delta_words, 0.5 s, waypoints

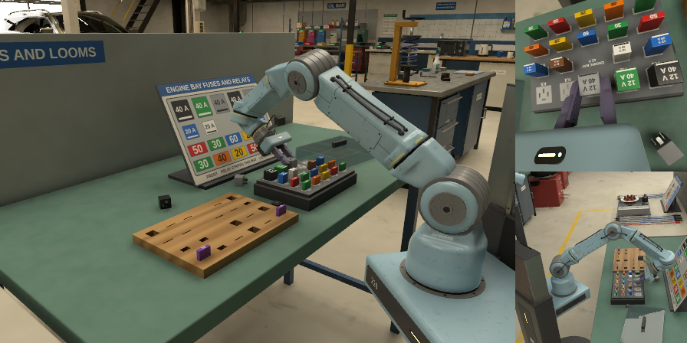R 83 356 1121, 61 61 -50, -63 0 -78, 27. Base. Camera 429, 0 33 95, 100 0 0

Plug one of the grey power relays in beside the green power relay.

R down 13 close 9 B500500500
